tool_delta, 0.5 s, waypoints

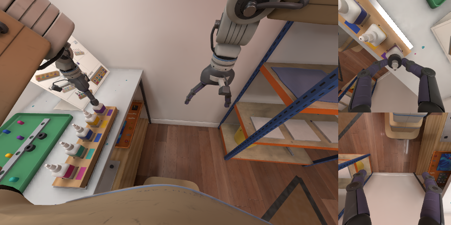R 141 310 288, 0 100 0, -99 0 11, 126, tips 0 -74 146, 0 74 147. L -369 402 384, 0 100 0, -73 0 69, 26, tips 0 22 145, 0 -21 146. Base. Camera 1377, 0 79 61, 100 0 0

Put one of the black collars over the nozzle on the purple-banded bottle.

R500501500500500500500i500500500 L500500500499500636485t500473488i500539478 B500500499
